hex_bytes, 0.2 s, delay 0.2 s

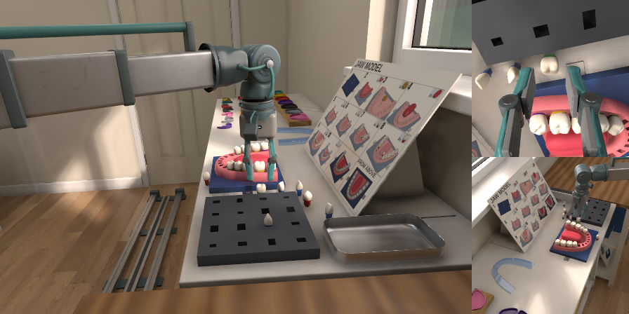R 36 273 609, 0 100 0, -99 0 17, 31. Base. Camera 338, -2 36 93, 100 6 0

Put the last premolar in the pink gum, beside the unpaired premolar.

7F87F5898800800800AE6800800800
